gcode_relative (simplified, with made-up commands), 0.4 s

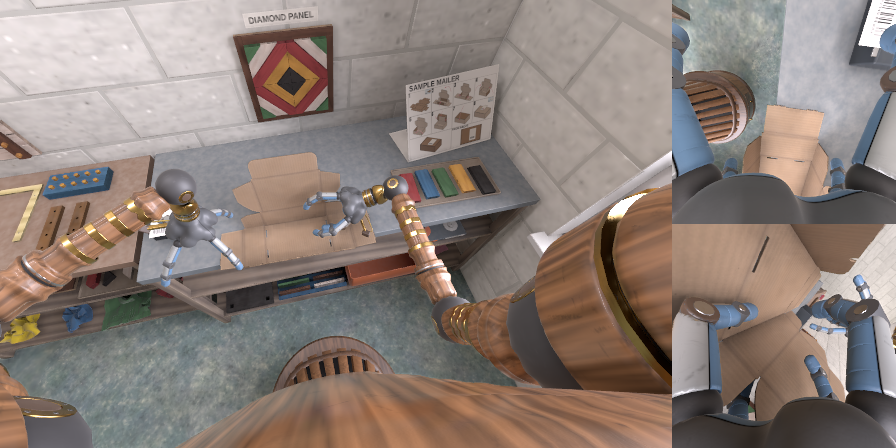R 599 -63 890, 8 90 -42, 22 40 89, 105, tips 0 -61 178, 63 0 179, 0 64 179, -63 0 179. L 544 313 932, -2 21 -98, 62 77 15, 195, tips 0 137 159, 138 0 162, 0 -138 162, -138 0 162. Base. Camera 97 -13 1694, 49 -11 -86, -22 -97 0

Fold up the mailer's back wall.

T1 G91 G1 X-4.5 Y0.3 Z0.3 A-0.5 B-4.1 C0.3 S134.6
T1 M100 (ring) -0.6 0.2 -1.1
T2 G91 G1 X-11.6 Y-2.4 Z-21.7
T2 M100 (thumb) 0.0 -5.7 4.4
T2 M100 (index) -7.0 0.0 3.7
T2 M100 (middle) 0.0 8.9 3.9
T2 M100 (ring) 8.9 0.0 3.9
